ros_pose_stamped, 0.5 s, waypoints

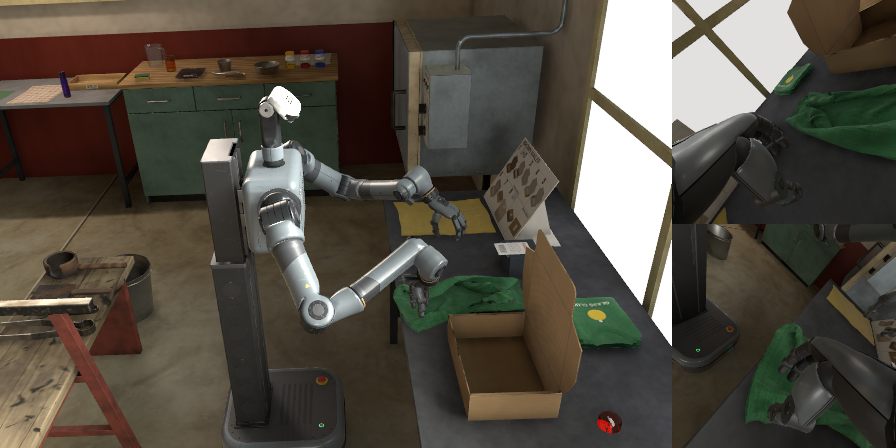R 475 -233 54, 2 -16 -99, -8 98 -16, 45, tips 16 16 123, 26 78 125, 6 77 125, -15 76 121. L 611 67 133, 8 -4 -100, -89 46 -9, 52, tips 17 -12 124, 27 -81 125, 6 -81 125, -16 -81 121. Base. Camera 246 -1768 1210, -1 88 -48, 100 -2 -4
right_pose: {position: {x: 0.4753, y: -0.2327, z: 0.0542}, orientation: {x: -0.043, y: 0.996, z: -0.079, w: 0.007}}
right_gripper: {position: 0.0447}
right_thumb: {thumb_x: 0.0159, thumb_y: 0.0159, thumb_z: 0.1230}
right_index: {index_x: 0.0263, index_y: 0.0776, index_z: 0.1251}
right_middle: {middle_x: 0.0056, middle_y: 0.0766, middle_z: 0.1249}
right_ring: {ring_x: -0.0152, ring_y: 0.0765, ring_z: 0.1210}
left_pose: {position: {x: 0.6113, y: 0.0673, z: 0.1331}, orientation: {x: -0.520, y: 0.853, z: -0.038, w: 0.024}}
left_gripper: {position: 0.0520}
left_thumb: {thumb_x: 0.0166, thumb_y: -0.0124, thumb_z: 0.1237}
left_index: {index_x: 0.0266, index_y: -0.0807, index_z: 0.1246}
left_middle: {middle_x: 0.0056, middle_y: -0.0811, middle_z: 0.1247}
left_ring: {ring_x: -0.0156, ring_y: -0.0810, ring_z: 0.1213}
base: {forward: 0.0000, left: 0.0000, turn_left: 0.000}

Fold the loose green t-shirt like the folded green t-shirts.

right_pose: {position: {x: 0.4819, y: -0.2560, z: 0.0400}, orientation: {x: -0.046, y: 0.999, z: -0.001, w: 0.005}}
right_gripper: {position: 0.0471}
right_thumb: {thumb_x: 0.0168, thumb_y: 0.0150, thumb_z: 0.1239}
right_index: {index_x: 0.0264, index_y: 0.0777, index_z: 0.1250}
right_middle: {middle_x: 0.0056, middle_y: 0.0785, middle_z: 0.1248}
right_ring: {ring_x: -0.0156, ring_y: 0.0781, ring_z: 0.1207}
left_pose: {position: {x: 0.6112, y: 0.0672, z: 0.1330}, orientation: {x: -0.520, y: 0.853, z: -0.038, w: 0.024}}
left_gripper: {position: 0.0519}
left_thumb: {thumb_x: 0.0170, thumb_y: -0.0132, thumb_z: 0.1235}
left_index: {index_x: 0.0265, index_y: -0.0803, index_z: 0.1249}
left_middle: {middle_x: 0.0056, middle_y: -0.0806, middle_z: 0.1246}
left_ring: {ring_x: -0.0157, ring_y: -0.0811, ring_z: 0.1213}
base: {forward: -0.0002, left: 0.0000, turn_left: 0.000}
